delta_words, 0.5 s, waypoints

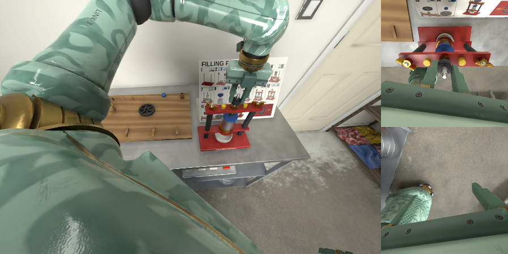R 526 638 -142, 0 100 0, 77 0 -64, 110. L 160 302 332, 0 100 -1, 99 0 -15, 28. Base. Head 40 55. Camera 1360, 0 82 58, 100 0 0

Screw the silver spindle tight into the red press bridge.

R right 0 L right 1 near 1 cw 62 tipright 1 close 14 B500500500
